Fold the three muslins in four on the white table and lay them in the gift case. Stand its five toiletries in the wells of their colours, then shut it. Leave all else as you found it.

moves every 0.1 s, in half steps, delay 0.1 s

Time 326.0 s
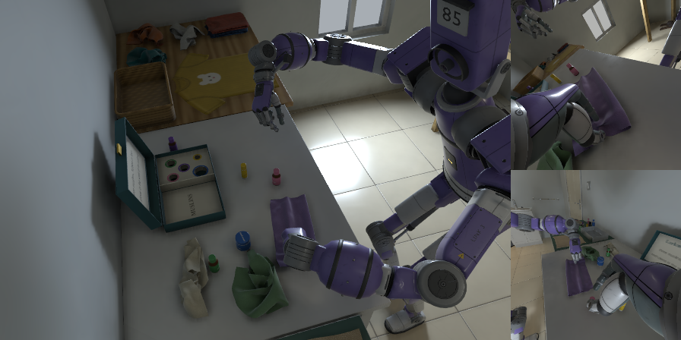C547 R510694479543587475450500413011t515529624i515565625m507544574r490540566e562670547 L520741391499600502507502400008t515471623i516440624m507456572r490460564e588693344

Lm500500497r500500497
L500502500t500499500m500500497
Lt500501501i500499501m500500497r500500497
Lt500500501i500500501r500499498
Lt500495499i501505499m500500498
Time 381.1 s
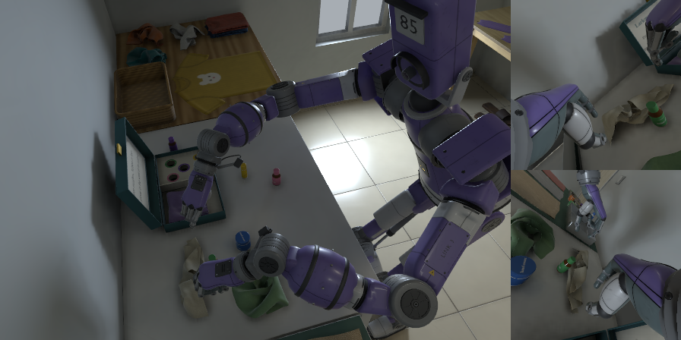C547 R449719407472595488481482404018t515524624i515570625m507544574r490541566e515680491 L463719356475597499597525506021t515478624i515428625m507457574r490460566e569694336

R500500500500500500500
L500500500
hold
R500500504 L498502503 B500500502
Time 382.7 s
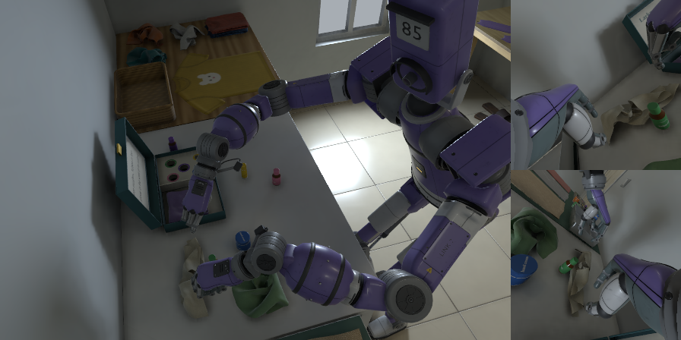C547 R449720406472595488483483403018t515524624i515570625m507544574r490541566e508680495 L462720357474597498596526508021t515478624i515428625m507457574r490460566e569695338

R501502550500510500500 L484500547500508500500 B504500522
R500500552500508500500 L485498550500508500500 B504499522
R497500548500506500500 L485500545500508500500 B504499520
R500500545500508500500 L487502542500508500500 B504499519
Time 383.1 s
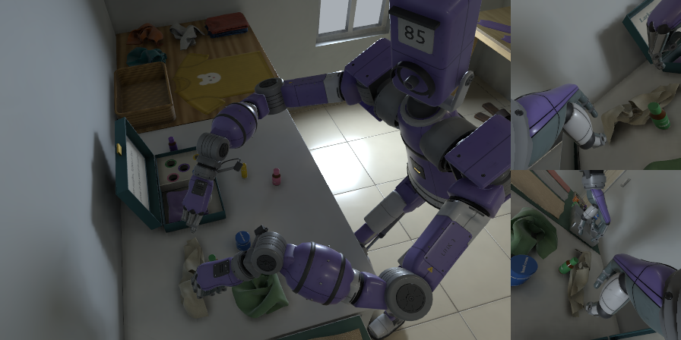C547 R449720406471595488483483403018t515524624i515570625m507544574r490541566e505680497 L462720356475597498596526509021t515478624i515428625m507457574r490460566e569695339

R501500539500508500500 L489500536500506500500 B503500516
R500500533 L489500531500506500500 B503500514
R500500529501504498500 L493500526500506500500 B502500512
R499500521 L494500520 B502500509
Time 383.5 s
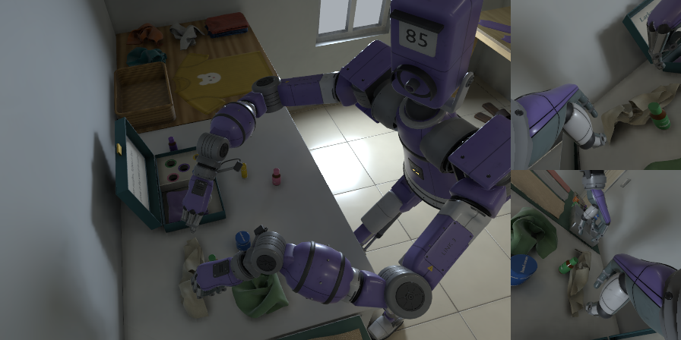C547 R449720406471595488483482403018t515524624i515570625m507544574r490541566e503679499 L462720356475597498596525509021t515478624i515428625m507457574r490460566e569695340

R497500515500502500500 L496500514500502500500 B501500506
R500500507 L497500508 B501500504
hold
R500500500
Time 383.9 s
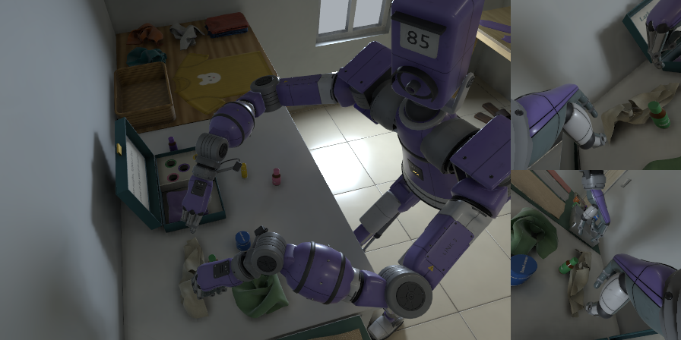C547 R449720406472595488483483403018t515524624i515570625m507544574r490541566e502679499 L463720356475597498596525509021t515478624i515428625m507457574r490460566e569695341

hold
hold
R496500469511498498500 L497506498505496503500t500498500i500502500
R492500438521496497500 L493512493512490508500t500495500i500505500
R492498428525496497500 L491516492513488509500
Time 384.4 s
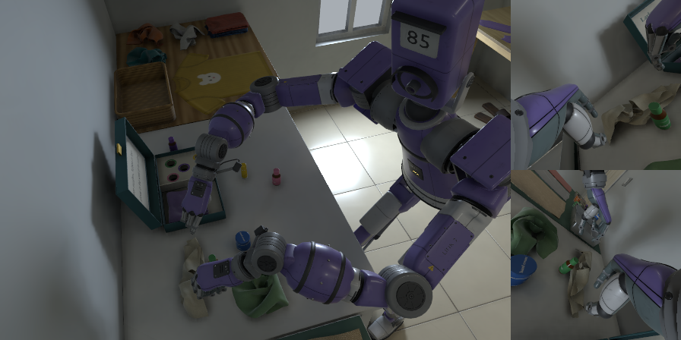C547 R449720403473596491484486402018t515524624i515570625m507544574r490541566e501679495 L462720356474596499596526510021t515478624i515428625m507457574r490460566e570695341

R492498435525498497500 L493516493512490510500t500499500i500502500
R494500446525498497500 L493516496512490510500t500496499i500505499m500500499r500500499
R495500452525496497500 L492518495512488510500t500499500i500502500m499500500r500501500
R500500460524496496500 L492520495512488510500t500499500i500502500
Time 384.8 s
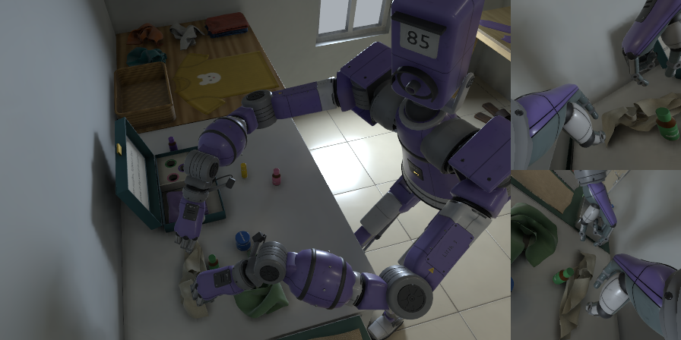C547 R447720390475596508486505401018t515524624i515570625m507544574r490541566e496676474 L460724355467594506593531521014t515474624i515433625m507457574r490459566e571699343

R502502468523496498500 L493520496512490510500t501495499i501506499m500500499r500500499
R505512474520496499500 L495524497510490511500t501500500i500501500m500500501r500499500
R505522477517498499500 L493524496507490512500t500501501i499498501m500500501
R503528481517498499500 L492526497507490512500i499496501r500500501
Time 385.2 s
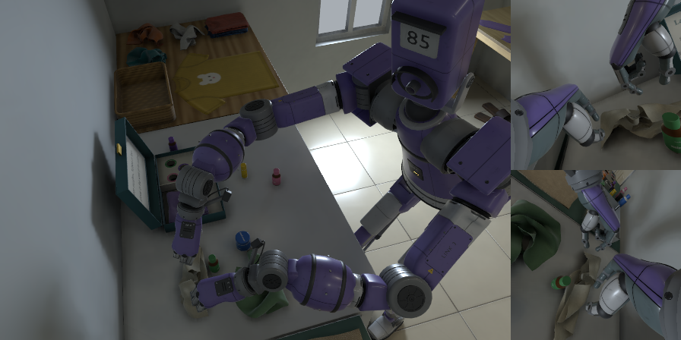C547 R448721383477594524490523403018t515524624i515570625m507544574r490541566e496672458 L458728354459590511588536532008t516470623i516438625m506457573r490460565e573704346

R502530482517496499500 L494526498507488512500
R502530489516496498500 L497524498505490510500
R502526494512498500500 L497520498505494508500
R500522496506500502500 L497518498
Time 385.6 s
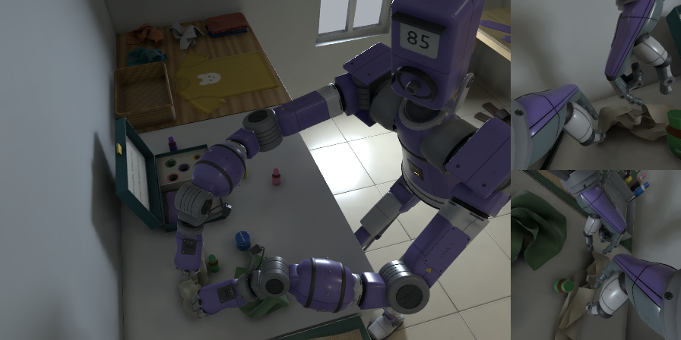C547 R448727380478591536492535407018t515524624i515570625m507544574r490541566e499672447 L457733353451586512582541540012t515473625i515434626m506457575r490460566e575709350

R500520500 L497516501
R499518502 L497514501
R499516502 L498512499
R499516502 L498510499
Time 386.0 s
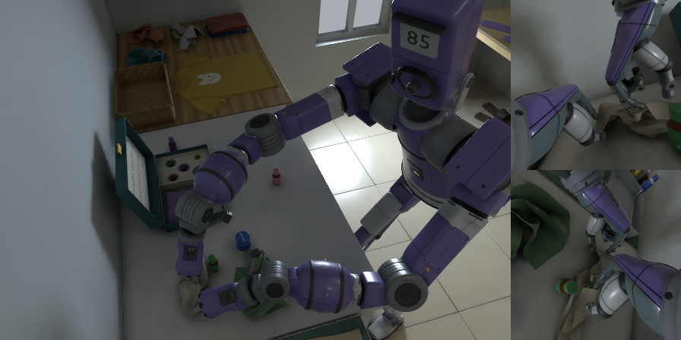C547 R448732380477590538492537408018t515524624i515570625m507544574r490541566e500674444 L456737353449585512581542542012t515473625i515434626m506457575r490460566e575710352

R499514502 L500508500
hold
R502502501 L500502500
hold
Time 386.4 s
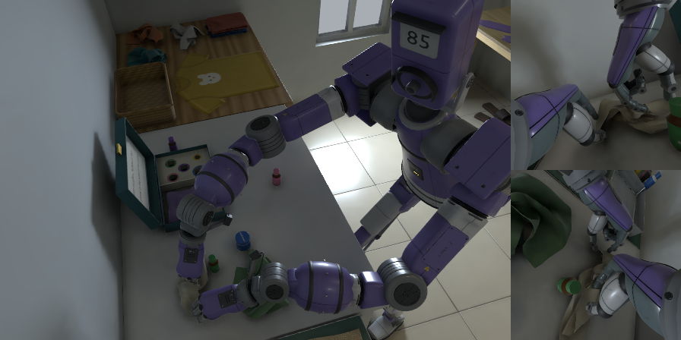C547 R448735380477590538492537408018t515524624i515570625m507544574r490541566e500675444 L456739353449585512581542541012t515473625i515434626m506457575r490460566e575711352

hold
hold
Rt500503500i500498500 Lt500496500i500504500
Rt500505500i500496500 Lt500493500i501506500
Ri500496500 Li501507500
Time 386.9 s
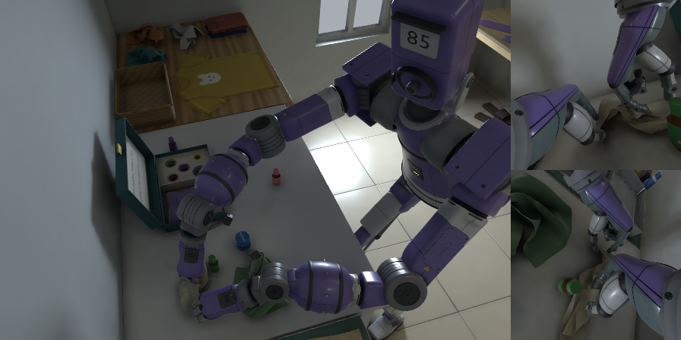C547 R448735380477590538492537408016t515525624i515569625m507544574r490541566e500675444 L456739353449585512581542542009t515470625i515436626m506457575r490460566e575711353

Rt500504500i500496500 Lt500494500i501507500
Rt500503500i500496500 Lt499495500i500506500
Rt500503500i500495500 Lt499495500i500507500
Rt500503500i500495500 Lt500495500i501507499
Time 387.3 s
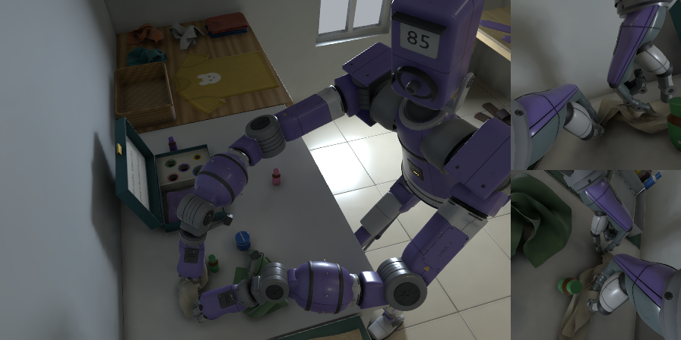C547 R448735380477590538492537408009t515530624i515564625m507544574r490541566e500675444 L456739353449585512581542542000t515463625i516444626m506457575r490460566e575711353

Rt500503500i500495500 Lt500494500i501507499
Rt500504500i501495500 Lt500493499i501506498
Rt500504500i501495500
Rt500504500i501495500
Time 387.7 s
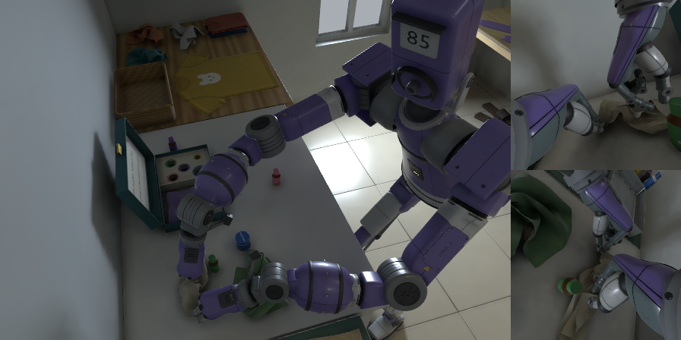C547 R448735380477590538492537408002t515534624i516557626m507544574r490541566e500675444 L456739353449585512581542541000t514461626i517449625m506457575r490460566e575711353

Rt500504500i501495500 Lt502486496i502509497m500500498r500500498
Rt500504500i501495499 Lt502480494i502513495m500500497r500500497
Rt500504500i501495499 Lt503480494i502514494m500500497r500500497
Rt500504500i500496499 Lm500500497r500500497
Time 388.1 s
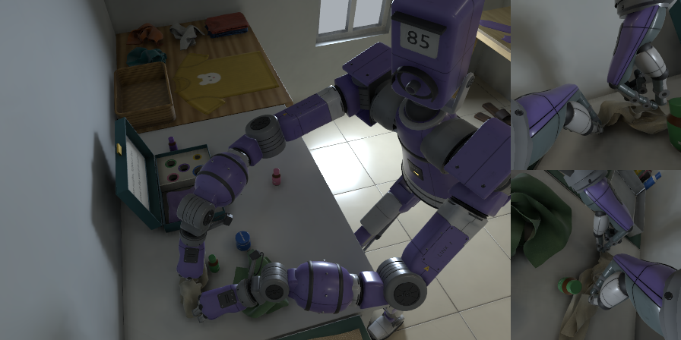C547 R448735380477590538492537408000t515539624i517552625m506544574r490541566e500675444 L456738353449585512581542541000t513460626i517449625m506457572r490460564e575711353

Rt500505500 Lt503481494m500500497r500500497
Rt500506500i500496499 Lm500500497r500500497
Rt500507500 Lm500500497r500500497
Ri500498500 Lm500500497r500499497
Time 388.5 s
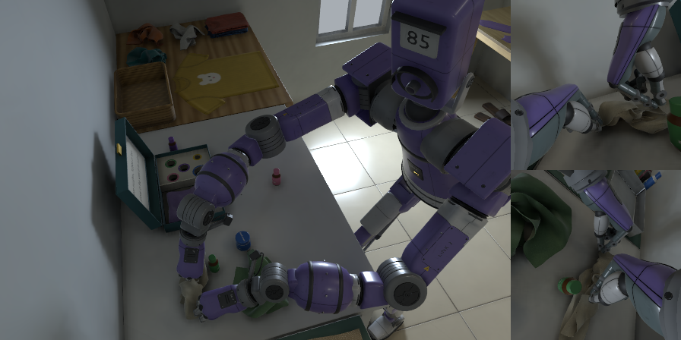C547 R448735380477590538492537408000t514540626i517552626m506544574r490541566e500675444 L456739353449585512581542542000t513457625i520450625m506457568r490460560e575711353

Rt501510497i501491497m500500499r500500499 Lm500500497
Rt502516495i503486495m500500497r500500497 Lm500500497r500499498
Rt502518494i503483494 Lr500499498
Rm500500497r500500497 Lm500499498
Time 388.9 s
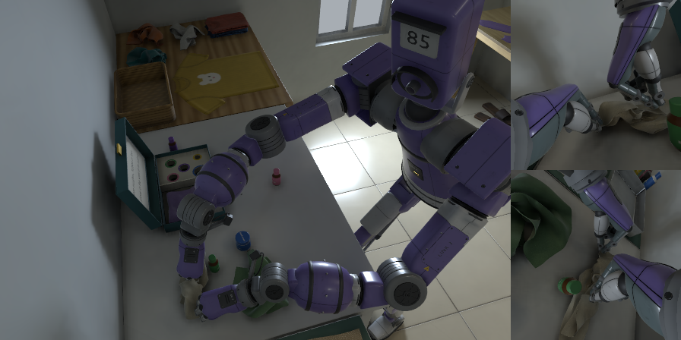C547 R448735380477590538492537408000t514542626i518551626m507544572r490541564e500675444 L456739353449585512581542541000t512457625i520450625m506457564r490458557e575711353

Rm500500497r500500497 Lr500499499
Rm500500497 Lm500499499
Rm500500497r500500497
Rm500500497
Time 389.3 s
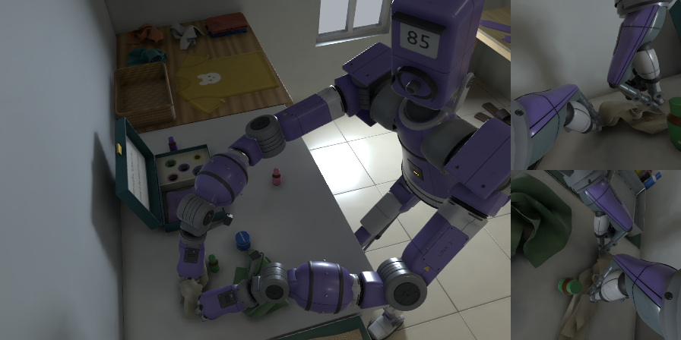C547 R448735380477590538492537408000t513542626i517551626m507544568r490541560e500675444 L456739353449585512581542541000t512457625i520450625m506455563r490457556e575711353

Rm500500497r500501497
Rm500500497
Rr500501498
Rm500501498r500501499
